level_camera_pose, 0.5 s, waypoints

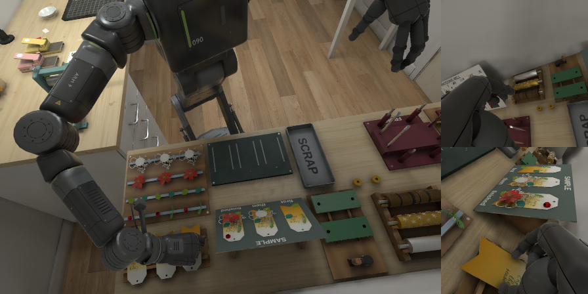R -152 708 88, 0 100 0, 99 0 12, 24, tips 15 20 124, 15 73 125, 6 44 64, -10 41 58, -22 41 53. L 294 347 421, 0 100 0, -49 0 87, 96, tips 15 12 123, 21 -106 124, 4 -106 125, -13 -107 122, -28 -104 102. Base. Camera 747, -8 86 50, 100 9 0
R462677272500600500599500512024t500500500i500500500m500500500r500500500l500500500 L573587355500600500451500587096t500500500i500500500m500500500r500500500l500500500 B500500500

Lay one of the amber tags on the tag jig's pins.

R460668296500600500599500512009t500504500i500496499m500501500r500501499l500501499
